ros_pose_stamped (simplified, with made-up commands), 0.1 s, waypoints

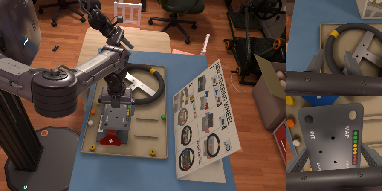R 456 -103 110, 3 0 -100, 100 0 3, 110. L 477 264 132, 74 -11 -66, -15 -99 0, 44. Base. Camera 520 -713 919, 3 66 -75, 100 4 8
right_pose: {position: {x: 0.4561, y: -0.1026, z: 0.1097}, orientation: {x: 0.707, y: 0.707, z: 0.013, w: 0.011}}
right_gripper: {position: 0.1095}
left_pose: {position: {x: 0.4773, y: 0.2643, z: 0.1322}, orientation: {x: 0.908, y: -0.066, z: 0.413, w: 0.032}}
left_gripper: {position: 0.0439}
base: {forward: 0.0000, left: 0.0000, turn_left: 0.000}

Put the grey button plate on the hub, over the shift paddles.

right_pose: {position: {x: 0.4402, y: -0.1025, z: 0.1010}, orientation: {x: 0.707, y: 0.707, z: 0.011, w: 0.010}}
right_gripper: {position: 0.1000}
left_pose: {position: {x: 0.4783, y: 0.2644, z: 0.1322}, orientation: {x: 0.909, y: -0.068, z: 0.411, w: 0.030}}
base: {forward: 0.0003, left: -0.0002, turn_left: 0.000}
